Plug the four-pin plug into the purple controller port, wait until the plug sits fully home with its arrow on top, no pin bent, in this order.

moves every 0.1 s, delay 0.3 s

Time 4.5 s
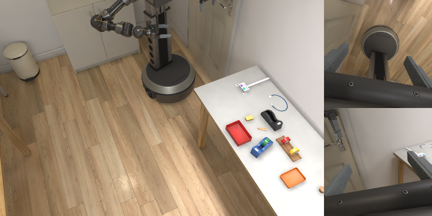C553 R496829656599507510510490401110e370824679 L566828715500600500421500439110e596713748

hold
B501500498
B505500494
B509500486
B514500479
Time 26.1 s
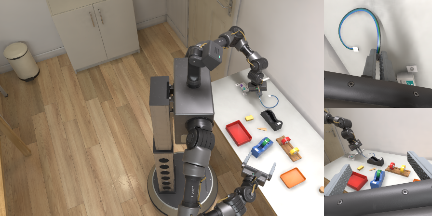C553 R605829408555507583584490446110e508824324 L642891555532595505408530523009e594802603

L466502522508518503500
L469503521507518505500
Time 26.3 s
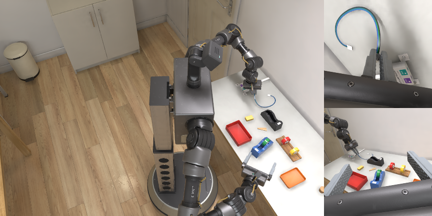C553 R605829408555507583584490446110e508824324 L634890559532594507411527537009e590801607

L472504520506517507500
L477505517504516509500
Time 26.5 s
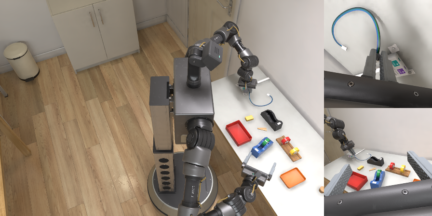C553 R605829408555507583584490446110e508824324 L627890563531595509416523549009e586799610

L481507516502516511500
L485508515500516512500
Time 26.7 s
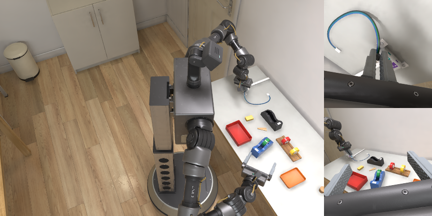C553 R605829408555507583584490446110e508824324 L620890568530595510422518560009e581799614

L488508514499515513500
L492509513498515512500
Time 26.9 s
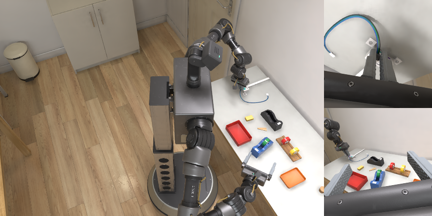C553 R605829408555507583584490446110e508824324 L615891571525596510429512569009e578798616

L497510512497516511500
L502511511497514509500
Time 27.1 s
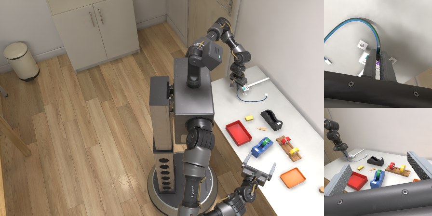C553 R605829408555507583584490446110e508824324 L612893574518598508436506577009e575797618

L506511510498512507500
L508509508499508504500
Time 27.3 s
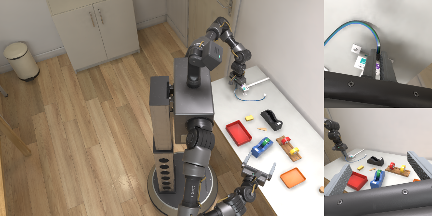C553 R605829408555507583584490446110e508824324 L610894576510599505444502583009e574797619

L507506505499504502500
L504503502
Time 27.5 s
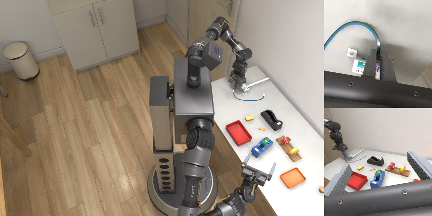C553 R605829408555507583584490446110e508824324 L610897579504600501453501588009e574797619

hold
hold
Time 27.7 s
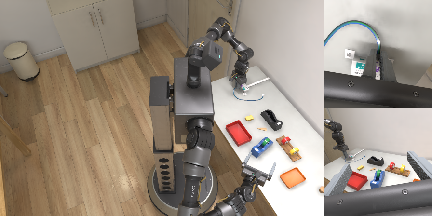C553 R605829408555507583584490446110e508824324 L612899580501600500459500591009e575798618

hold
L498503501
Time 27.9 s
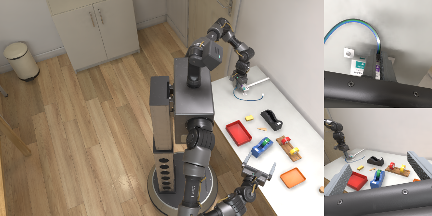C553 R605829408555507583584490446110e508824324 L613900581500600500460500592009e576798618

L497505501
L499508502
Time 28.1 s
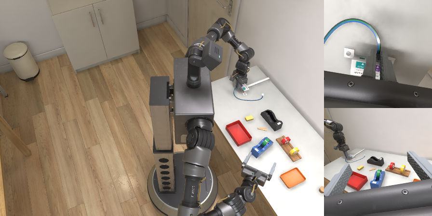C553 R605829408555507583584490446110e508824324 L613900581500600500460500592009e576798618

L502508502500501500500e504501497
L503506501
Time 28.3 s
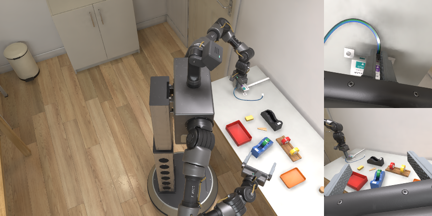C553 R605829408555507583584490446110e508824324 L613900581500600500460500592009e576798618

L504502501
hold
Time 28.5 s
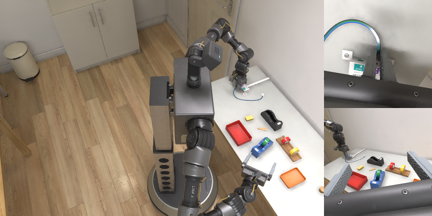C553 R605829408555507583584490446110e508824324 L612901581500600500460500592009e576799618

hold
hold
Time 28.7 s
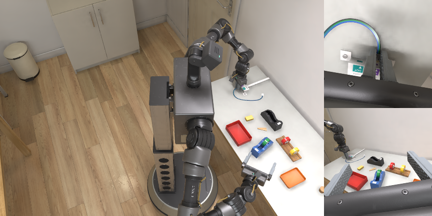C553 R605829408555507583584490446110e508824324 L613903582500600500461500592009e577799617

hold
L501500501
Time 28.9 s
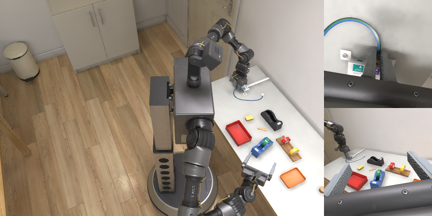C553 R605829408555507583584490446110e508824324 L613903582500600500461500592009e577799617

L502500501
hold
hold
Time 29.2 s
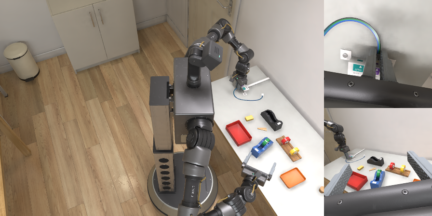C553 R605829408555507583584490446110e508824324 L613903582500600500461500592009e577799617

L501500500
L502500500
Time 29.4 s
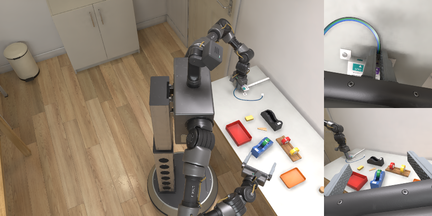C553 R605829408555507583584490446110e508824324 L613903582500600500461500592009e577799617

L502500501
hold
hold
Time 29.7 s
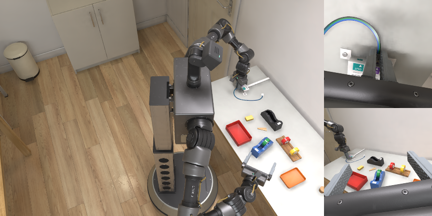C553 R605829408555507583584490446110e508824324 L614903582500600500461500592009e577799617

hold
hold
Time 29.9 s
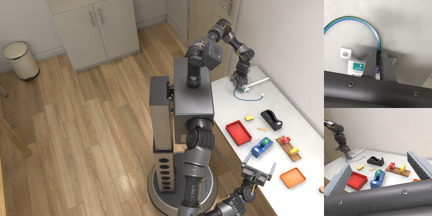C553 R605829408555507583584490446110e508824324 L614903582500600500461500592009e577799616

L502500501
L503500501
L504500502
L504500502
L505500502
